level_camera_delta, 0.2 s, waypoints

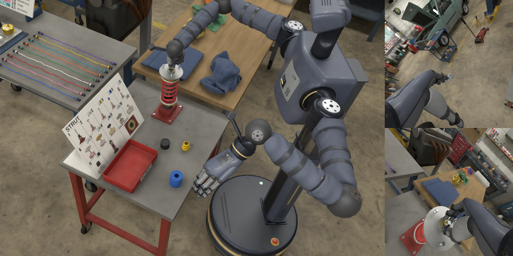R 37 1198 1400, 0 100 0, 12 0 99, 11, tips 16 33 124, 24 58 125, 6 60 124, -10 40 63, -21 39 57. L 171 961 625, 0 100 0, 87 0 50, 96, tips 15 12 123, 21 -106 124, 4 -106 125, -13 -107 122, -28 -104 102. Base. Camera 1512, 9 76 65, 99 -11 0

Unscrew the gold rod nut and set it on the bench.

R501499501500469500489t504535482i497484493m500484492r500500498l501501498 L501499501500500500500 B500500500
